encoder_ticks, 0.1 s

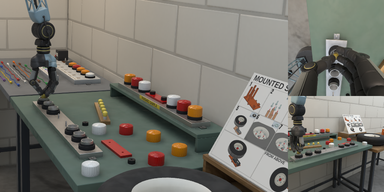R joints -46 77 -11 93 46 15 13, 562 375 929, 1 0 -100, 97 -25 1, 3, tips 0 -13 174, 30 9 177, 0 13 178, -30 8 177. Torso joints 935. Camera -478 -1518 1448, 64 73 -24, 76 -65 5
1525,2927,1920,3102,2577,2216,2191,3,0,-13,174,30,9,177,0,13,178,-30,8,177,935

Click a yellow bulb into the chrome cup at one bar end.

1525,2918,1920,3110,2576,2217,2191,1,0,-12,174,30,9,177,0,13,178,-30,8,177,935
